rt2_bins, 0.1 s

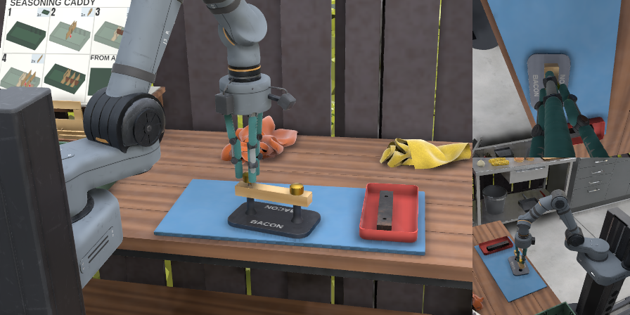R 465 -223 114, -1 0 -100, 84 54 -1, 26. Camera -795 -570 674, 89 26 -37, 26 -96 -5

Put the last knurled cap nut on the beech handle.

0 128 128 127 128 128 128 211
